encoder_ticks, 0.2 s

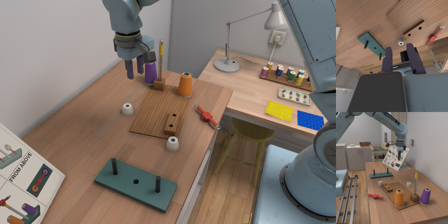R joints 23 37 30 90 -39 73 6, 594 -35 218, -6 1 -100, -25 -97 0, 29. Torso joints 511. Camera 279 464 587, 28 -70 -65, -91 -41 6
2315,2468,2393,3077,1602,2873,2120,29,511

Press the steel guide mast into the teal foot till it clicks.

2350,2482,2376,3008,1591,2946,2035,29,511
